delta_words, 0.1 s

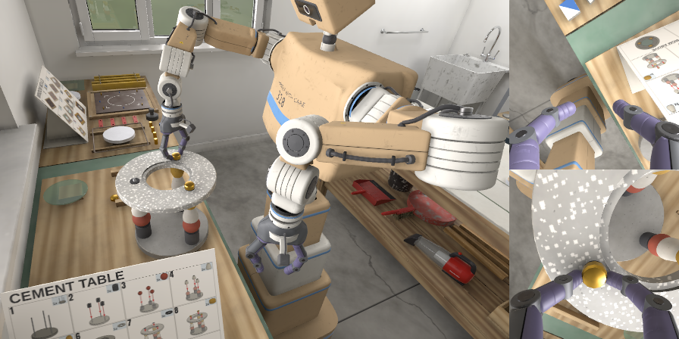R -215 570 845, -1 100 0, -58 0 -81, 23, tips 0 -20 145, 0 19 146. L 86 532 391, -1 100 0, -100 -1 2, 42, tips 0 29 146, 0 -29 146. Base. Camera 1634, 5 59 81, 100 -8 0

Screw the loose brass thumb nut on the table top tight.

R right 2 up 1 near 1 cw 10 close 15t500524489i500464480 L right 0 open 1t500500500i500500500 B500500500
